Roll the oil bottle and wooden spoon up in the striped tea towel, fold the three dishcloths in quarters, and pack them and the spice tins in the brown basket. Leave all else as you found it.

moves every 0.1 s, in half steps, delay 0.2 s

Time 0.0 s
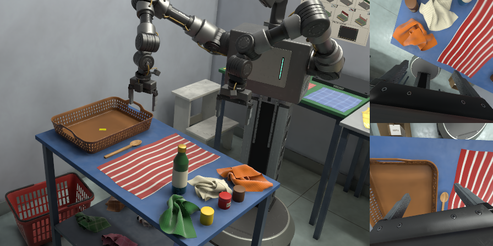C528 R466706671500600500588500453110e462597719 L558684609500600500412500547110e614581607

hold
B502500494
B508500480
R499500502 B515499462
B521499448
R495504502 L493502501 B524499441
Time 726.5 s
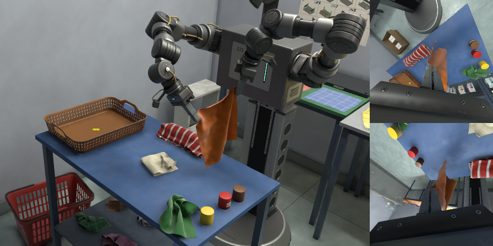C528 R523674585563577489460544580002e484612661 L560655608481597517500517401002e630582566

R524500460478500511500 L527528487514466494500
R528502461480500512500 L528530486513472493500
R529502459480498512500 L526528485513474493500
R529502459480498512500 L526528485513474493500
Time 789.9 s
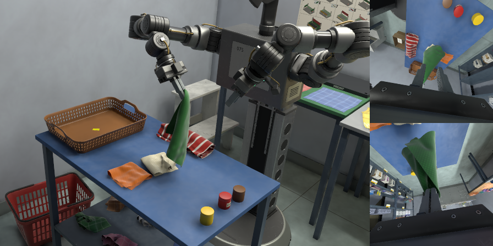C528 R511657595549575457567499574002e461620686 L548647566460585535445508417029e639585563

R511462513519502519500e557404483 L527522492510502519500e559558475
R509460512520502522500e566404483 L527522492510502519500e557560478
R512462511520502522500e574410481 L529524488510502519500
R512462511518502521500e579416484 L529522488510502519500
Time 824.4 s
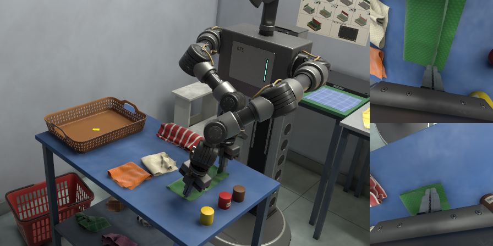C528 R553735596500600500566500425002e518636637 L516734553477595521570531435002e586639561

R500500500499500497500
R500500500
L501500498
R505498496496500498500 L505498496
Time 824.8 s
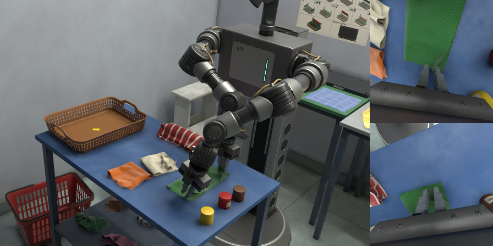C528 R553734596500600500566500425014e518636638 L516734553477595521569531435014e585638561

R510496490492500494500 L511496492498500499500
R514496487489500487500 L512494491
R516494488489500487500 L510492490499500497500
R512478491489504487500 L512478491497500496500e509492496
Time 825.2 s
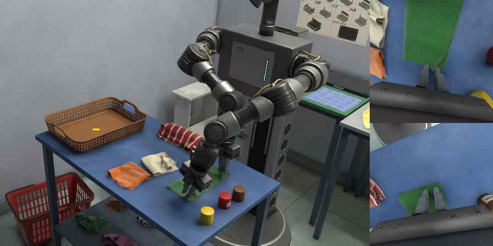C528 R554734595503600497566496425014e516636638 L517734552478595521569531434014e586638561

R508458493489508487500 L512460491496500495500
R506448492490510485500 L514450491494500494500
R507446495491512486500 L513448493494500494500
R491450504496518491500 L517450493496500495500
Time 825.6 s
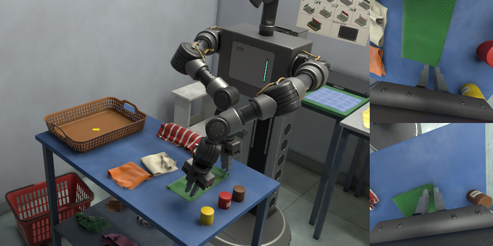C528 R556730593512599489563484424014e509634641 L520729550480596519570528434014e588635560

R472454514501524494500 L523452494497500496500
R464458521506526494500 L528450495496500498500
R463456523506528494500 L528450495495500497500
R462458525505528496500 L528450495495500497500
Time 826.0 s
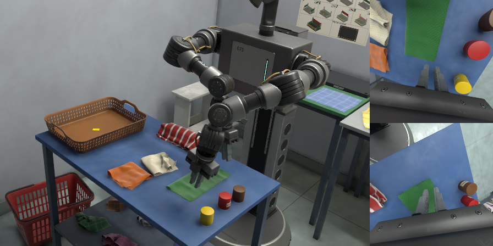C528 R554719593517597483551477417014e501629645 L523718549483597515571523433014e591626559

R462458525505528496500 L527450496495500497500
R463458523507528495500 L530452496
R463458523507528495500 L530454496496500498500
R456468531506530497500 L527466496496500498500
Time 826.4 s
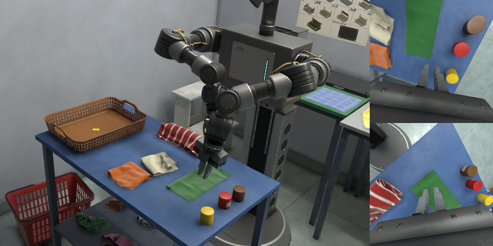C528 R546709599518597483532478408014e491624651 L529707547484598511571519432014e598618558

R445482543506532497500 L522480501
R437490550508534498500 L523490503499500497500
R437490550508536498500 L522492505498500499500
R439490551508534498500 L523492503498500499500
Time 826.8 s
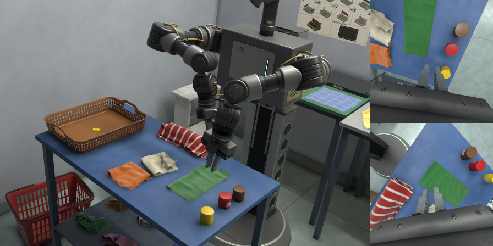C528 R536702605517597484509482402014e482621659 L535700547485598509571517432014e604612557

R440490552508534498500 L524492502498500499500
R440490552507536499500 L523492503498500499500
R439490551505536498500 L523492503
R437490550505534498500 L524492502498500499500
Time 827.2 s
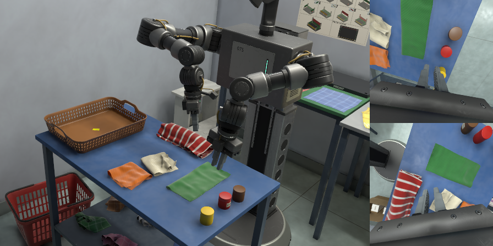C528 R523700616515598485483488402014e472620671 L540698547486599507571515432014e609610555

R439490551507534499500e469476563 L524492502
R439490551507536499500e475468564 L523492503497500501500e523486499
R441488550505536498500e474480565 L523492503
R441488550505534498500e475490564 L525492504498500499500
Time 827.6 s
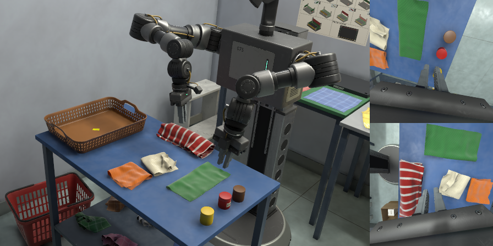C528 R509698628512598485457492410014e463617684 L545697548486599506572514432014e614608554

R439490551505534498500 L524492502
R437490550505536498500 L523492503498500499500
R439490551505536498500e487478566 L524492502
R440490552505536498500e492474566 L523492503498500499500
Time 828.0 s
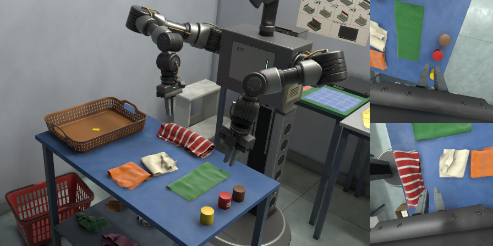C528 R496696638509599486435496424014e458614698 L551695548486599505571513431014e619606554

R441490550504534500500 L524492502
R459494535503524499500 L517494502
hold
hold
